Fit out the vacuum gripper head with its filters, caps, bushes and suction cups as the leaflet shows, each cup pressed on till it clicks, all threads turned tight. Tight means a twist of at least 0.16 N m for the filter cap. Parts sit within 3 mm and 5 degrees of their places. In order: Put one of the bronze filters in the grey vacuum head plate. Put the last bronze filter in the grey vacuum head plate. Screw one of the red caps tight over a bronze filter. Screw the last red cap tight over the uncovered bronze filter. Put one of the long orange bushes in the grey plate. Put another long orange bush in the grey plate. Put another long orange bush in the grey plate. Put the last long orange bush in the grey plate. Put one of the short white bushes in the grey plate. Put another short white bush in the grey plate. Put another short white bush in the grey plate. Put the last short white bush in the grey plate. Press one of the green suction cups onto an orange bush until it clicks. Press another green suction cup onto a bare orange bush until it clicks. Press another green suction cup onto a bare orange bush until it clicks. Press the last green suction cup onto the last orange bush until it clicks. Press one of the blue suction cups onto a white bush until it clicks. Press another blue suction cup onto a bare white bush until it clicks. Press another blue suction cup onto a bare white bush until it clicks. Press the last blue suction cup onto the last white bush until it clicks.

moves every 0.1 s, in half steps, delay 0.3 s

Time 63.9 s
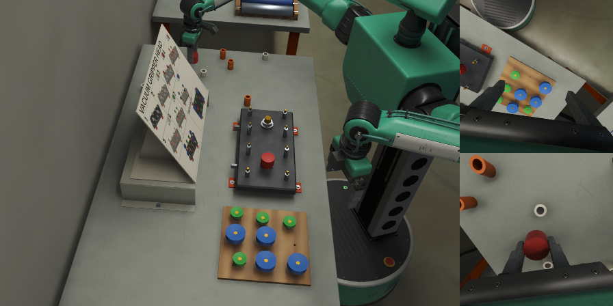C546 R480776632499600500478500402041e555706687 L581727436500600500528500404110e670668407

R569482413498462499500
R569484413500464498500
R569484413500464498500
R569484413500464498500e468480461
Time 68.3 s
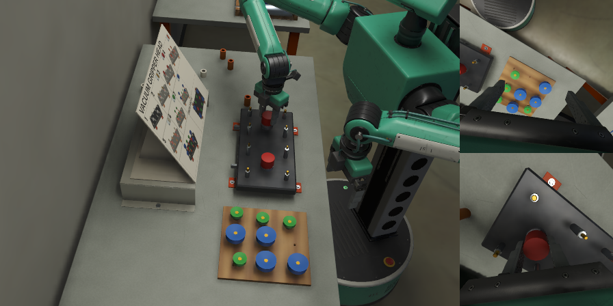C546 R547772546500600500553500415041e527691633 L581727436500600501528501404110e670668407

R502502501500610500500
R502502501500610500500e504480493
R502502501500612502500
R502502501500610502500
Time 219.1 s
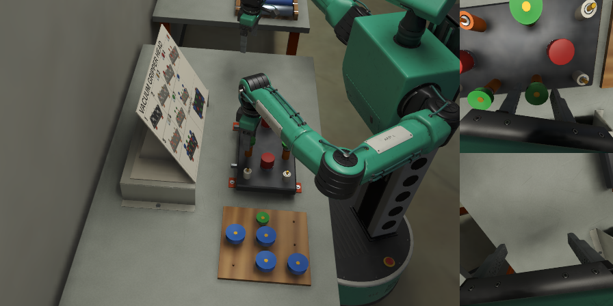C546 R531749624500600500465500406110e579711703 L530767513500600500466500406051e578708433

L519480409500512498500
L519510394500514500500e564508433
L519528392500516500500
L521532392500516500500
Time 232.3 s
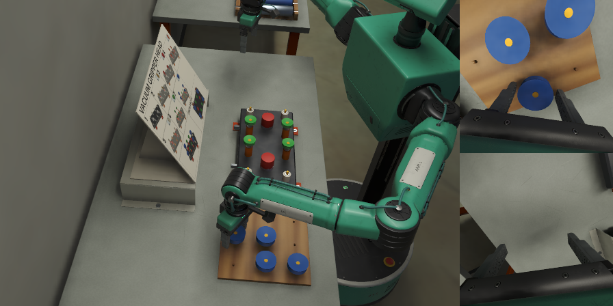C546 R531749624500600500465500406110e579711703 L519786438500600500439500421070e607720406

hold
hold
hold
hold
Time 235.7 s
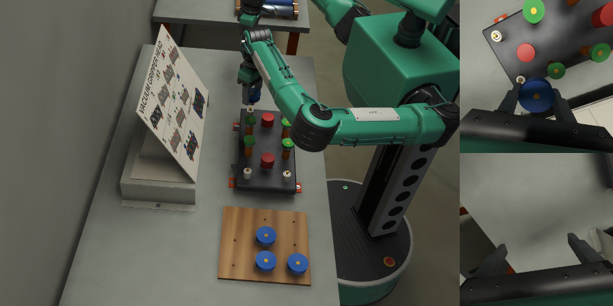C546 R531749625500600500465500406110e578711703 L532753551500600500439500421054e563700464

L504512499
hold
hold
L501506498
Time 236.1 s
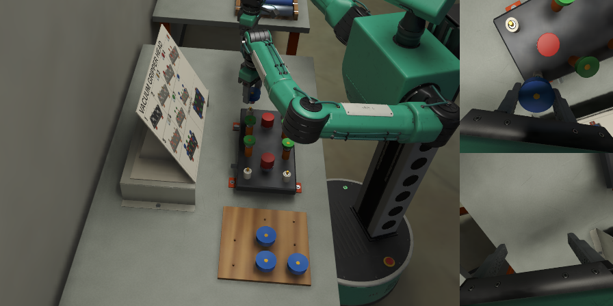C546 R531749624500600500465500406110e578711703 L533761561500600500439500421054e560703471

L499514494
L501518494
L501514496
L502512500
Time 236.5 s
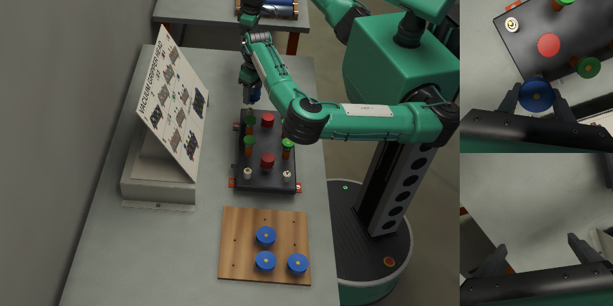C546 R531749625500600500465500406110e578711703 L533763561500600500439500421054e560705471

L502510500
L504508499
L503506497
hold
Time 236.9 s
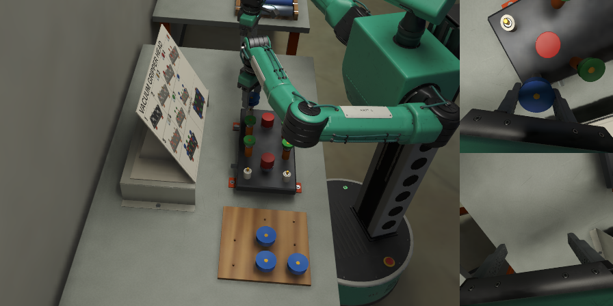C546 R531749624500600500465500406110e578711703 L533766560500600500439500421054e560706471

L502502500
hold
hold
hold
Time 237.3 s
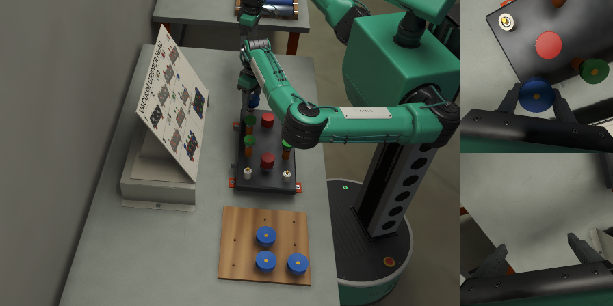C546 R531749624500600500465500406110e578711703 L533767560500600500439500421054e560707471

hold
L503496497
hold
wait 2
L503508497
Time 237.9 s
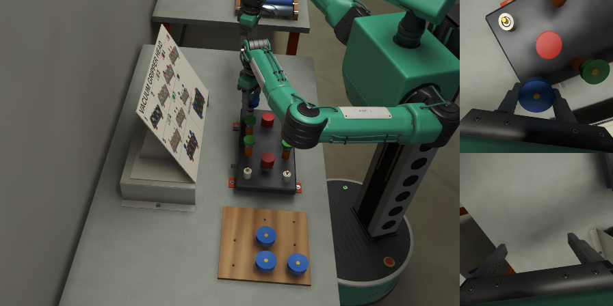C546 R531749624500600500465500406110e578711703 L533767560500600500439500421054e560707471

L503518497
L504522499
L504518499
L502522500
hold
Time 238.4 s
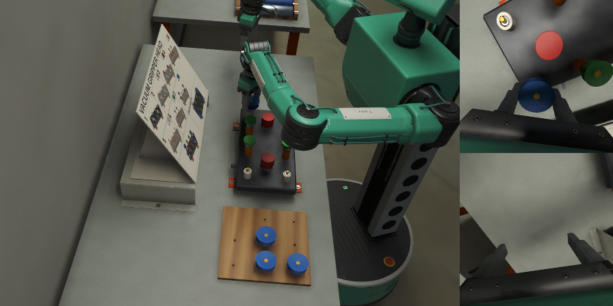C546 R531749624500600500465500406110e578711703 L533769560500600500439500421054e560708471

L503514497
L503506497
L504498499
L504494499
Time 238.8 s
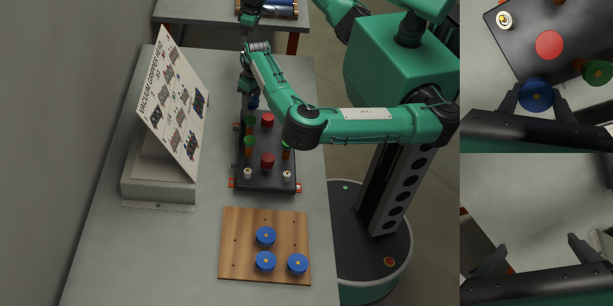C546 R531749624500600500465500406110e578711703 L533769560499600500439500421054e560708471

hold
L504492499
hold
hold
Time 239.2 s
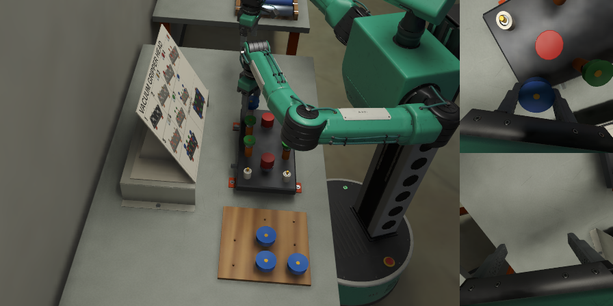C546 R530749624500600500465500406110e578711703 L533769560500600500439500421054e560708471

L504498499
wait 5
L502498500
hold
L502498500500500500515
hold
hold
hold
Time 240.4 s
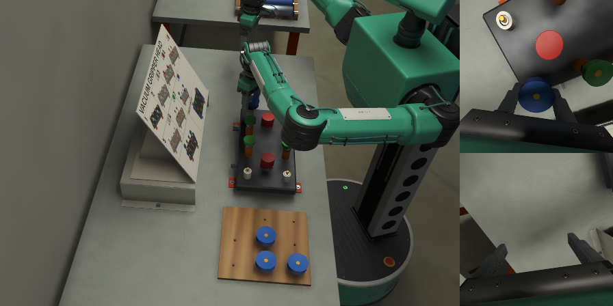C546 R531749624500600500465500406110e578711703 L533769560500600500439500421054e560708471

L503490495
L506456490
L507426478
L508430442
L509454409e528480421
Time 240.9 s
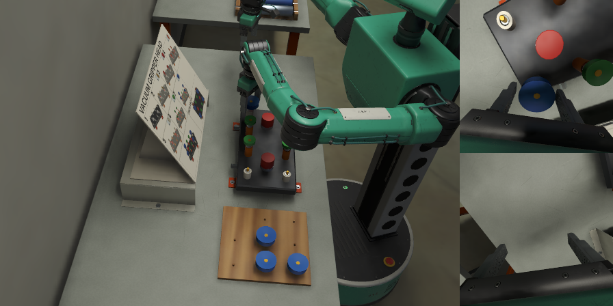C546 R531749624500600500465500406110e578711703 L533769560500600500439500421069e560708471

L509480387e536492405
L510496382e541500406
L510506382
L511506384
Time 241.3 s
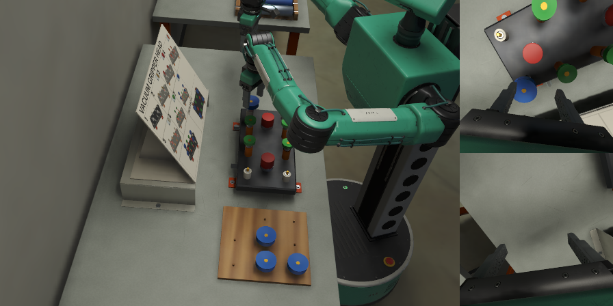C546 R531749625500600500465500406110e578711703 L534757549499600500439500421069e564702461

L511508384
L510506382e560508417
L510506382
L513506384
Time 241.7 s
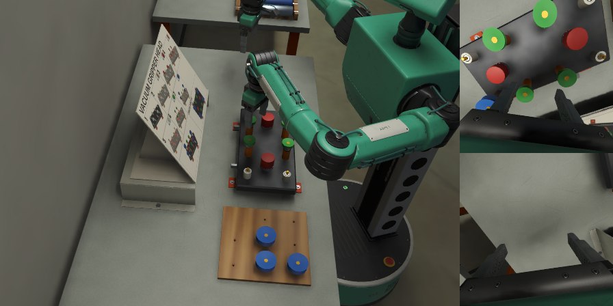C546 R531749624500600500465500406110e578711703 L535757525499600501439500421069e573704440

L513508384
L510508382
L510506382e573508443
L510506382e572506449
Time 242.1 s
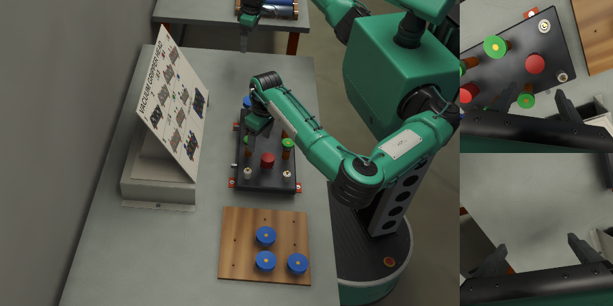C546 R531749624500600500465500406110e579711703 L537759498499600501439500421069e591707418

L510506382e571512454
L511506384e567514461
L512508382e568510465
L511510384500500498500
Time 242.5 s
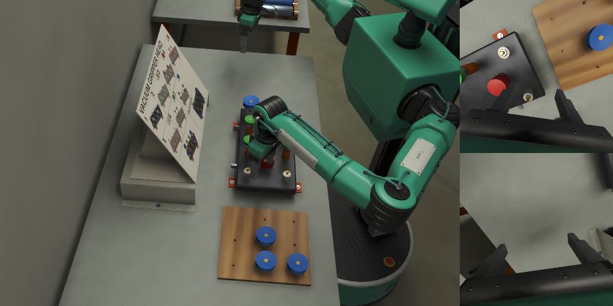C546 R531749624500600500465500406110e579712703 L538760476499600500439500421069e603709409

L511520386
L510534399
L506550433
L504554466
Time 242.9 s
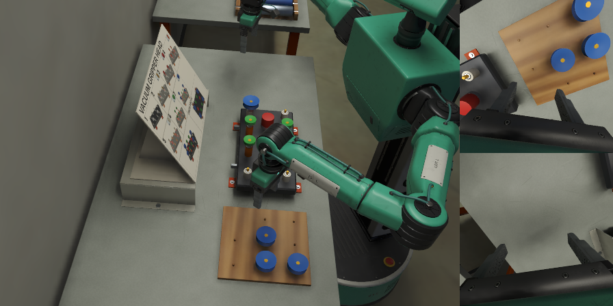C546 R531749624500600500465500406110e579711703 L540763449500600500439500421069e621712400

L502536489
hold
hold
hold
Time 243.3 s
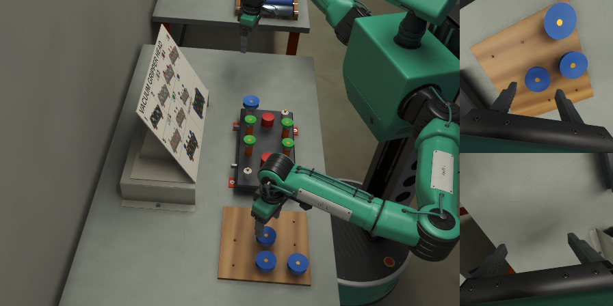C546 R531749624500600500465500406110e579711703 L541772437500600500439500421069e625716398

hold
hold
hold
L500498502
hold
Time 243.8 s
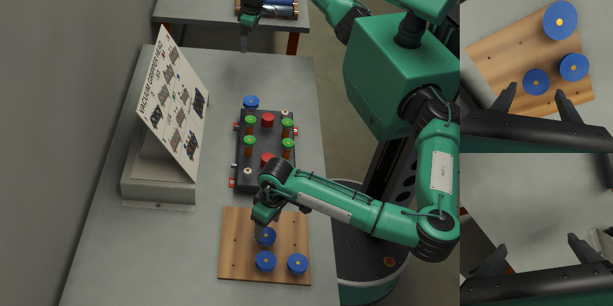C546 R531749624500600500465500406110e579711703 L541773437500600500439500421069e625717398

hold
L502500500
L504510499
L505524497e500504500
L503542497e498508500
L502552500
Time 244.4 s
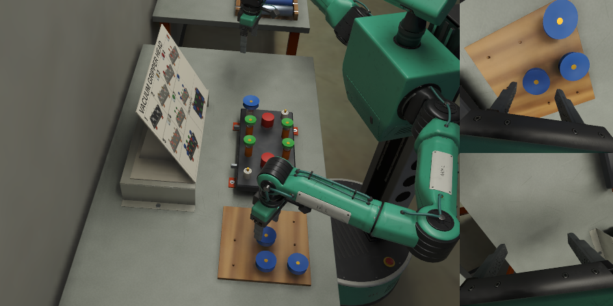C546 R531749624500600500465500406110e579711703 L540773437500600500439500421069e625717398

L502548501
L502534501
L502516500
hold
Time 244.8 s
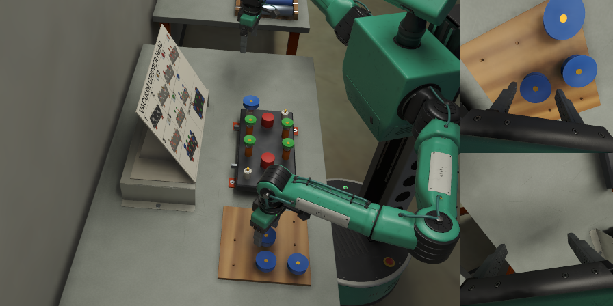C546 R531749624500600500465500406110e579712703 L541781436500600500439500421069e625719398

L502498500
L502498500500500502477
hold
L502498501500500500500
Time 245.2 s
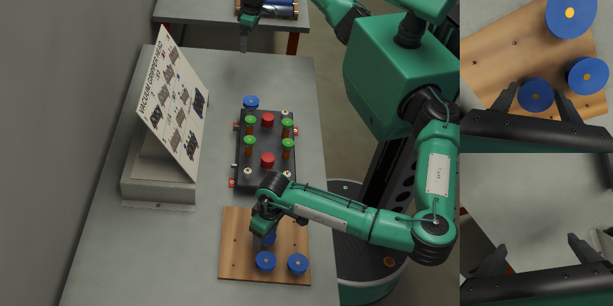C546 R531749624500600500465500406110e579712703 L541786436500600500439500421069e625720398

hold
hold
hold
L502464500
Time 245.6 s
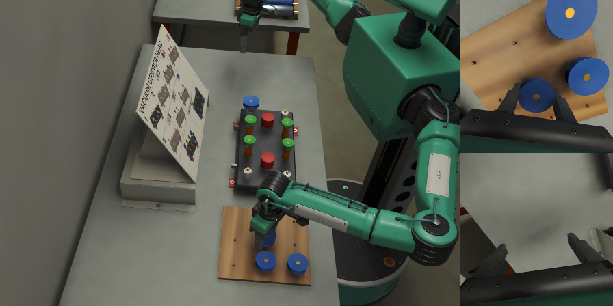C546 R531749624500600500465500406110e579712703 L541786437500600500439500421054e625720398

L502428500
L502400501
L504394509e495460503
L507398529e485456508
L511412555
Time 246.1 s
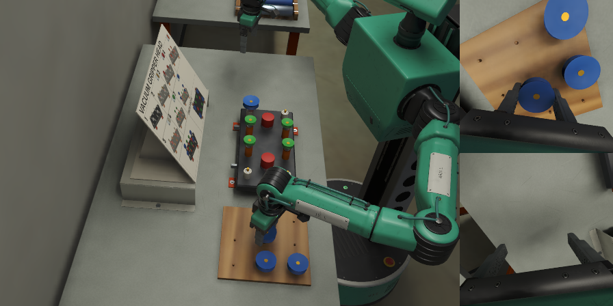C546 R531749624500600500465500406110e579712703 L541777436500600500439500421054e626717398

L516440581
L520468598
L520486608
L520494608
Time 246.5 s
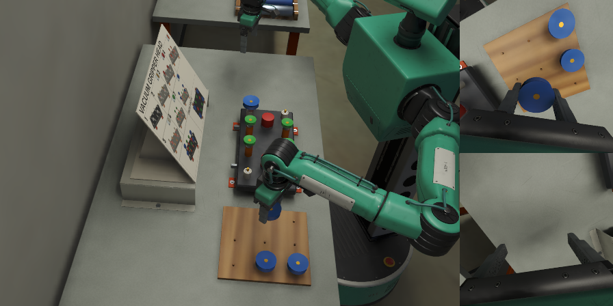C546 R531749624500600500465500406110e579712703 L542759442500600500439500421054e624710399

L521496610e445482528
L521496610
L521494610
L520496608500500500500
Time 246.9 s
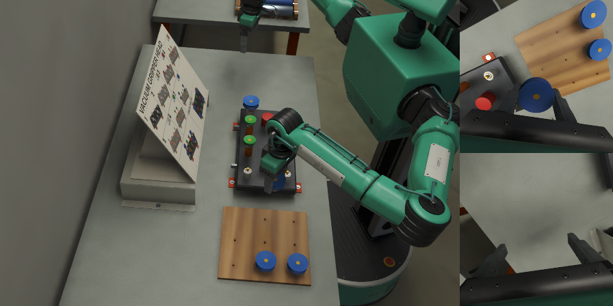C546 R531749624500600500465500406110e578712703 L546755464500600500439500421054e615708402

L520496608
L521496610
L520496608e430482560
L520494608e432478566
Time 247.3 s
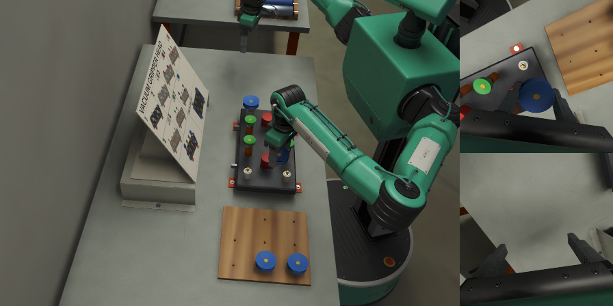C546 R531749624500600500465500406110e579711703 L550754487500600500439500421054e602704410

L520494608e432480574
L521494610
L520496608
L522496608500500502500
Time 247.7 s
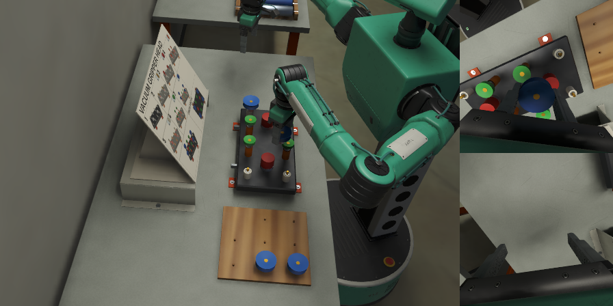C546 R531749624500600500465500406110e579711703 L554753512500600499439500421054e584699427

L522496608
L522498608
L519508604e456492599
L519524596e463500592
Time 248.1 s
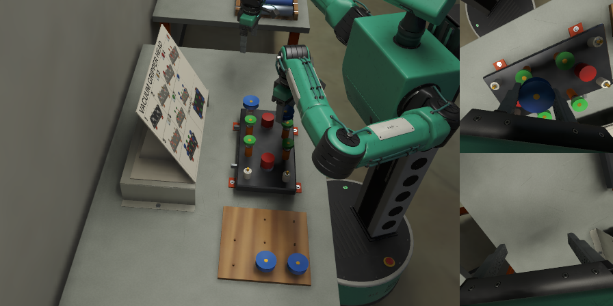C546 R531749624500600500465500406110e578711703 L558753532500600499439500421054e574697441

L514540565
L508550531
L504534507
hold
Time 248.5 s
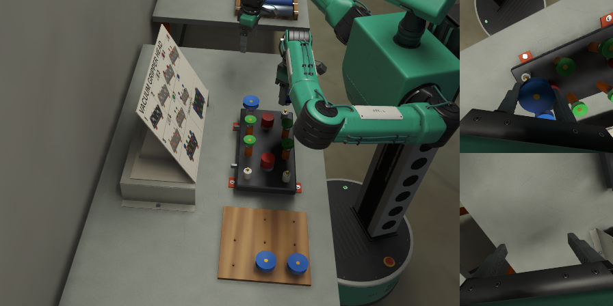C546 R531749625500600500465500406110e578711703 L562755554500600499439499421054e565695462

hold
hold
L501508498
L501516496
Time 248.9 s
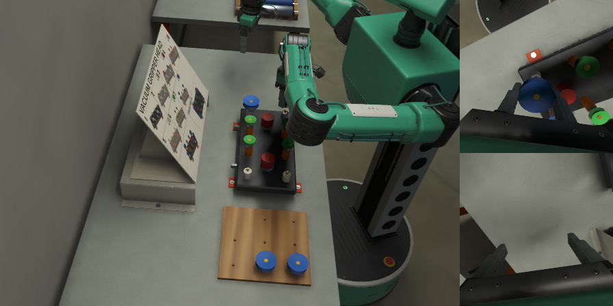C546 R531749624500600500465500406110e578711703 L563762558500600500439500421054e563699466

L503516495
L503512497
L504510499
L502510500
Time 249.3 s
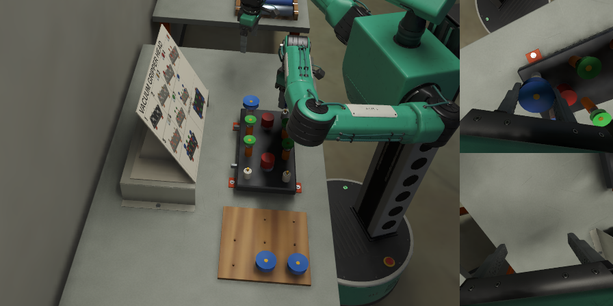C546 R531749624500600500465500406110e578711703 L563764558500600500439500421054e562701466

L502510500
L502508500
L502504500
hold
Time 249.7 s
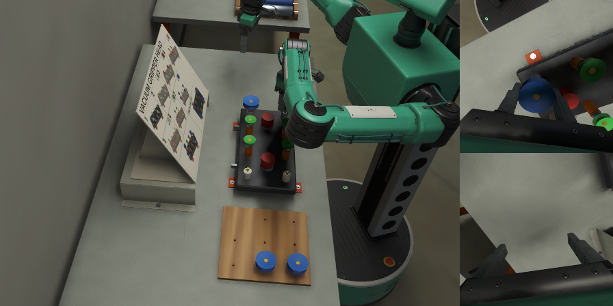C546 R531749624500600500465500406110e578711703 L563766558500600500439500421054e562702466

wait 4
L503498497
hold
hold
hold
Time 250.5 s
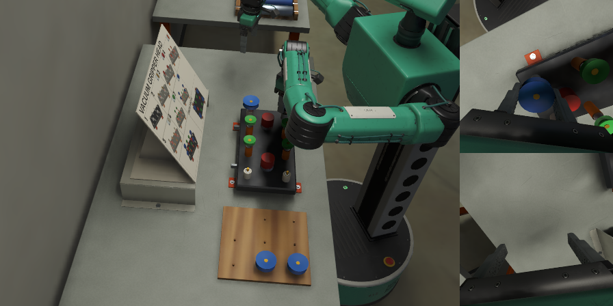C546 R531749624500600500465500406110e578711703 L563768558500600499439500421054e562702466

L502508500
L502518500
L504520499
L503518497
L503522497
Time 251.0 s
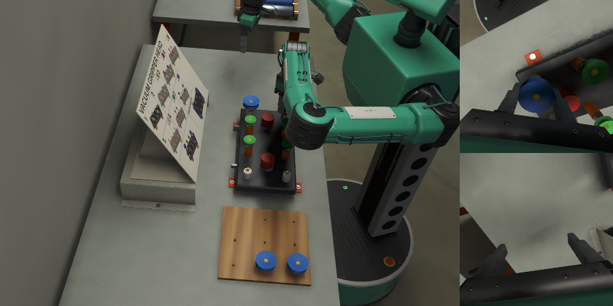C546 R531749624500600500465500406110e578711703 L563768558500600500439500421054e562703466

hold
L504514499
L504504499
L504498499
